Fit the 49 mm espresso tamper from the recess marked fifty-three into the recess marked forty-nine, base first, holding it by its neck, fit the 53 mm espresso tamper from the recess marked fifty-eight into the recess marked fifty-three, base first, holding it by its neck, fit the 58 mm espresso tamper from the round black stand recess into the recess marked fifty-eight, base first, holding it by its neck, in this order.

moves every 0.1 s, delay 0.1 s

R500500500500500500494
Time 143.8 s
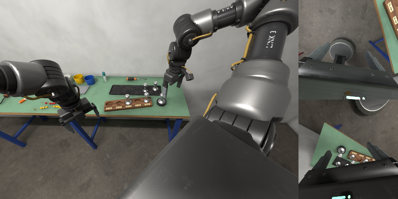C546 R531600363499600500428499431110e587505349 L425616322500600500572500569110e415513267

R499502500499496500500
R497505501499489500491
R494509503498481501500
R491513504498474502494
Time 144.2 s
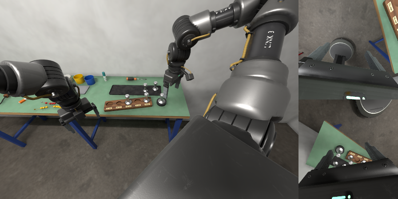C546 R530601363499600499435498424099e586505350 L425616322500600500572500569110e415513267

R488516505500468505500
R488517506502465507494
R487517507504465510500
R487518507507465512495
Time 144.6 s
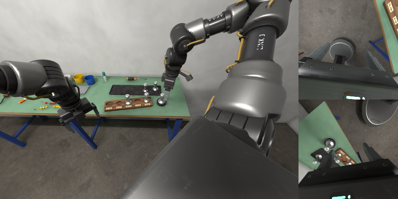C546 R526608365493600497476496403087e584509353 L426616322500600500572500569110e415513267

R487518508511466513500
R487518508515468513494
R486517509518470512500
R486516509521472512494
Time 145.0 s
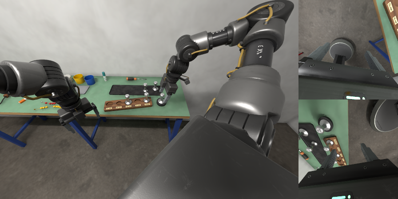C546 R520616369474596507523513404076e592521354 L425616322500600500572500569110e415513267

R486516510524473510500
R487516511527475509495
R488516511529478507500
R487515511531479506494
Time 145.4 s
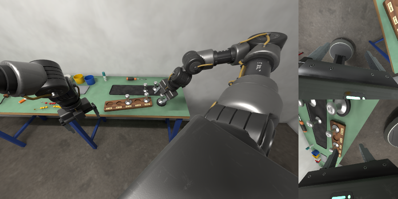C546 R515622373455586526552548429065e603540353 L425616322500600500572500569110e415513267

R488515511533482502500e522587473
R489514511533486500500
R490512511531489497494
R491511510529492495500 L499500499
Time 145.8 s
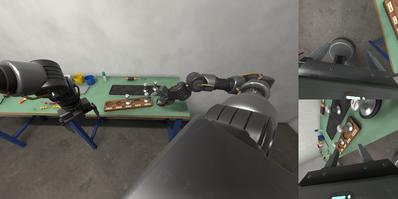C546 R510629378444567548563572472053e612574342 L425616322500600500572500569110e415513266

R492510509527493493494
R494510509525495491500
R495509509524497489500
R494509509523498488500
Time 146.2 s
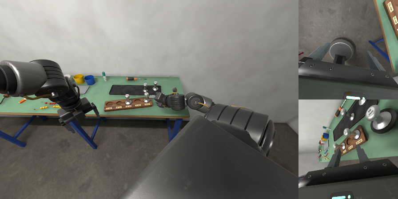C546 R507633383446551567574567508047e606616316 L425616322500600500572500569110e415513266

R494510509522497484500
R494511510522497480500e450548451
R494513511521497477500e455534465
R494514510518497474500e458526476
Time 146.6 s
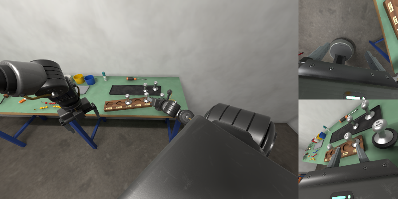C546 R504639387455542579587539529047e587636296 L425616322500600500572500569110e415513267

R494513510515496474500e462520485
R494511509510495477500e470513492
R496509507507496483500e481507498
R497505504504498490500
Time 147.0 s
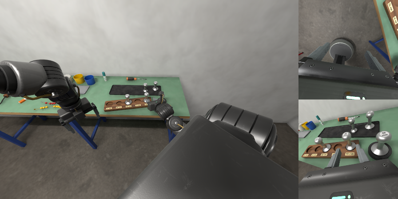C546 R502643390463542583592507538047e577641293 L425616322500600500572500569110e415513267

R498503503
R498501503
hold
R500500501
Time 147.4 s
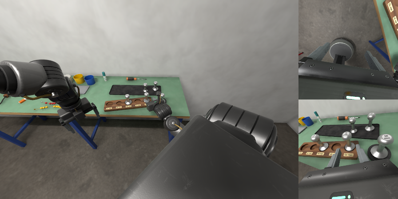C546 R501645391465542583592500539047e574642293 L425616322500600500572500569110e415513267

hold
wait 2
R498503505
R495506512
R492511521
